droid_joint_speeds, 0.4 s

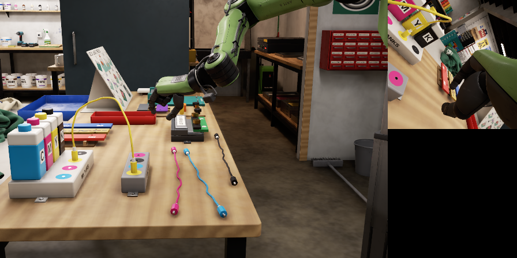R joints -39 78 119 -91 94, 319 -566 146, -14 -54 -83, 59 -72 37, 16, tips 15 25 124, 15 69 125, 6 44 74, -10 40 66. Torso joints 815. Base. Camera 1078 298 388, -69 -68 -24, -70 71 1

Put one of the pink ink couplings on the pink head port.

[0.00, 0.00, 0.00, 0.00, 0.00, 0.83, 0.000, 0.000, 0.000, 0.000, 0.000, 0.000, 0.000, 0.000, 0.000, 0.000, 0.000, 0.000, 0.000, -0.145, -0.006, 0.214]
